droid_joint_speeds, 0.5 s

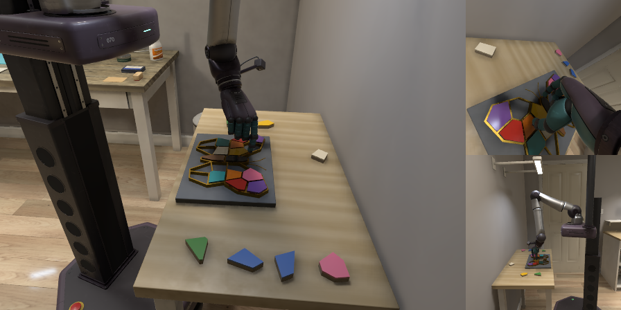R joints -16 68 21 118 71 -57 -4, 395 120 59, 0 0 -100, 74 -67 0, 36, tips 14 12 124, 15 81 126, 6 44 68, -10 41 61, -22 40 54. Torso joints 848. Base. Camera 614 -515 444, -31 78 -54, 93 38 2

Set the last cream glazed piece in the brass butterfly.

[0.03, 0.02, -0.04, -0.60, -0.01, 0.36, -0.88, 0.64, 0.000, 0.000, 0.000, 0.000, 0.000, 0.000, 0.000, 0.000, 0.009, 0.000, 0.000, 0.006, -0.002, 0.001, 0.008, -0.002, 0.000, 0.000, 0.000]
